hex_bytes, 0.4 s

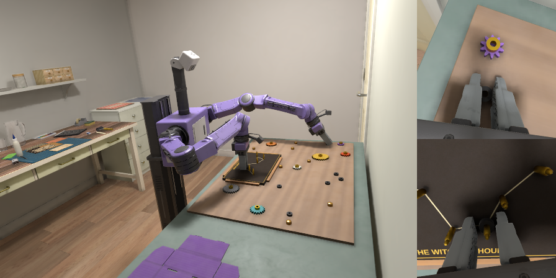R 108 521 1158, 0 100 0, -31 0 -95, 27. L 590 528 1372, 54 82 -18, -31 0 -95, 17. Base. Camera 1356, -3 31 95, 99 11 0

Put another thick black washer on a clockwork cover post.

8DB8035E87F98507FEB6789A8915AA800800800FFD800800800
